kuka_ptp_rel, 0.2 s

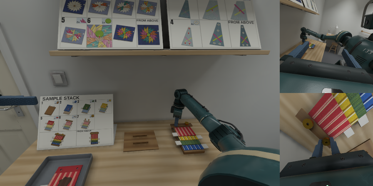R joints 40 56 -13 62 52 -103 131, 455 -580 67, -1 1 -100, -53 85 2, 25. L joints 57 23 -18 96 -52 88 -37, 397 61 414, -39 -92 -7, -92 39 3, 110. Torso joints 411. Base. Camera 106 -51 535, 76 -51 -39, -56 -83 0

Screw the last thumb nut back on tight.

R: PTP_REL {A1 -0.11, A2 0.16, A3 0.23, A4 0.42, A5 0.04, A6 0.10, A7 0.48}
R: GRIP(18.9)
